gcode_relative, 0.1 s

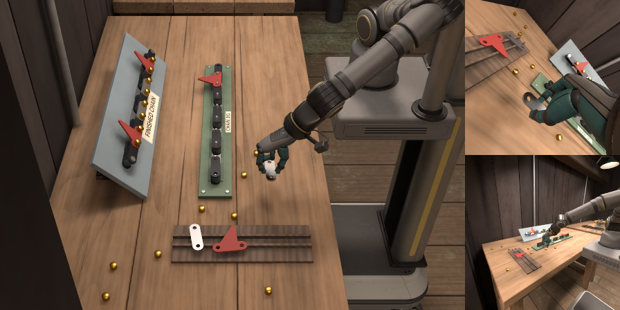R 355 371 78, 0 0 -100, 100 -1 0, 9, tips 13 24 105, 13 54 106, 6 37 53. Base. Camera 448 1321 984, 0 -74 -67, -100 0 0

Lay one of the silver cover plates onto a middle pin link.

G91 G1 X8.8 Y-20.9 Z0.3 A0.3 B0.0 C-0.3 S0.0
